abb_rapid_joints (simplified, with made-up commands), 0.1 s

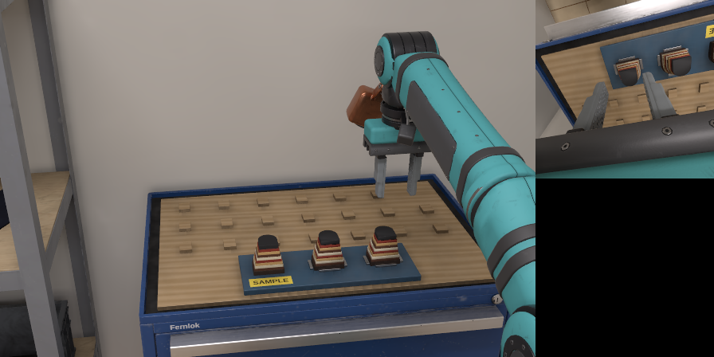R joints -24 -12 91 0 100 1, 477 183 191, 0 0 -100, -39 92 0, 45. Base. Camera -551 118 705, 86 24 -44, 27 -96 -1
MoveAbsJ [-23.7,-11.8,91.3,0.0,100.5,0.6], v10, fine, tool0;
g_MoveTo 44.6;
Set_base [0.0,0.0,0.0];

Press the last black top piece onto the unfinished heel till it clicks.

Stop;
